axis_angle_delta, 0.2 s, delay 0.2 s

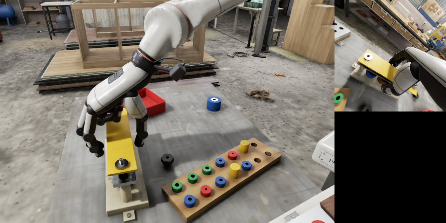R 679 -348 943, 0 0 -100, 94 -35 0, 73, tips 21 19 177, 33 113 178, 9 114 178, -14 57 94, -30 55 85. Base. Camera 815 68 1284, -48 -71 -52, -83 56 -1

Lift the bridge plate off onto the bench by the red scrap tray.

position: 0.0 0.0 0.1; rotation: -0.73 -0.66 -0.18 0.1; gripper: 6.3; thumb: 0.0 0.5 0.0; index: 0.0 -0.5 0.0; middle: 0.0 -0.5 0.0; ring: 0.0 0.1 0.0; little: 0.0 0.0 0.0
base: 0.0 0.0 0.0
